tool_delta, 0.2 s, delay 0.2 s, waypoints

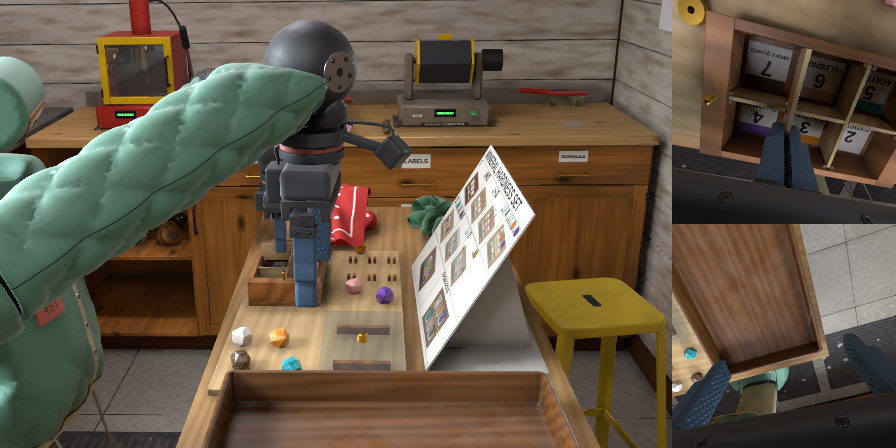R -26 312 735, 0 100 0, -10 0 -100, 110. L -116 549 1421, 0 100 0, -4 0 -100, 3. Camera 628, 0 34 94, 100 1 0

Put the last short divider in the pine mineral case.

R501500500 L500500520500500500497
